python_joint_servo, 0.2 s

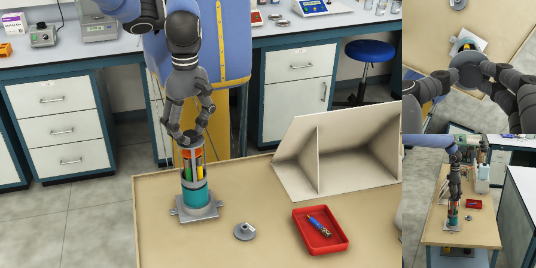R joints 134 31 -127 109 -68 30 -133, 731 -186 1063, 2 -1 -100, 40 -91 2, 26, tips 0 -25 175, 15 24 177, -15 23 177. Torso joints 590. Camera 1529 -311 1584, -82 16 -55, 22 97 -6
arm.servo_j([2.347, 0.541, -2.214, 1.894, -1.192, 0.529, -2.315])
arm.gripper.move(0.026)
arm.move_thumb(0.000, -0.025, 0.175)
arm.move_index(0.015, 0.024, 0.177)
arm.move_middle(-0.015, 0.023, 0.177)
torso.move(0.590)

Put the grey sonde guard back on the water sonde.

arm.servo_j([2.310, 0.551, -2.164, 1.880, -1.245, 0.517, -1.896])
arm.gripper.move(0.012)
arm.move_thumb(0.000, 0.003, 0.163)
arm.move_index(0.015, 0.001, 0.168)
arm.move_middle(-0.015, 0.000, 0.168)
